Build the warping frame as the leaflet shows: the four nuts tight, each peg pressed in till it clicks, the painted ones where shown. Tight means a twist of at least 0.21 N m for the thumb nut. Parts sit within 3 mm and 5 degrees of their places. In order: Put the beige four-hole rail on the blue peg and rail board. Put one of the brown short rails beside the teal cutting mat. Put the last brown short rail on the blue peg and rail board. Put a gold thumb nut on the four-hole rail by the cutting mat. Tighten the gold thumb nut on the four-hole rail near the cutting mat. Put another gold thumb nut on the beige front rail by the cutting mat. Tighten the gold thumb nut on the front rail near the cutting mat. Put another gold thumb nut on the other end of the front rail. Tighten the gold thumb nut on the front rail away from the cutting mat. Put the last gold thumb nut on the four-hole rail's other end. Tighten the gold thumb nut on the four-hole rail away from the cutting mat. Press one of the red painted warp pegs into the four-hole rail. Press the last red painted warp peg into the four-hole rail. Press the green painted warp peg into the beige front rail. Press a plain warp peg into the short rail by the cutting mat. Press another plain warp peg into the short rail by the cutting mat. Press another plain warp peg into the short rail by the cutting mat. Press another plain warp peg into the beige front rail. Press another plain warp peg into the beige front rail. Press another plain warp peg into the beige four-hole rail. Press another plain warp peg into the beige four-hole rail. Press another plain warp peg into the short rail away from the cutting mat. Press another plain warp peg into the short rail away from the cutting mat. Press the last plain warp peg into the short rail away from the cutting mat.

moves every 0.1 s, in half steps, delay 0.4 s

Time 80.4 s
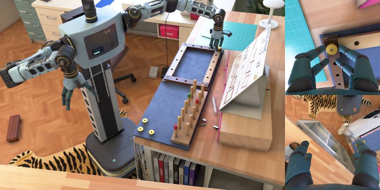C543 R410708473500600500578500562112t519434631i519566631m481566631r481434631e340684488 L592770641500600500454500411032t519523631i519476631m481483629r481518629e520699660

L511500482500352500500
L515500484500350500500
Re507494499 L517500489500350500500e514504477
L519502494500350500500e515504475
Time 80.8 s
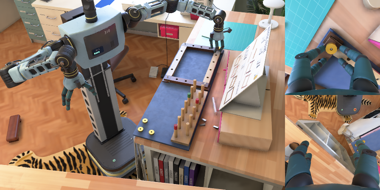C543 R410708473500600500578500562112t519434631i519566631m481566631r481434631e340684488 L592770637500600500534501406033t518524631i519476631m481477631r481523631e520700659

L521500497501352499500e515502475
L520500501501352499500e514504477
L520500507501352499500e512502478
L518500511500352500500e512500478
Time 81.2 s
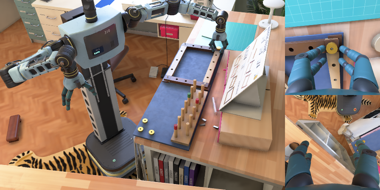C543 R410708473500600500578500562112t519434631i519566631m481566631r481434631e340684488 L594770634499600500593501462033t518525631i519476631m481476631r481524631e522702656

L515500516500352500500
L512500519500350500500
L508500520500350500500
L503502521500352500500
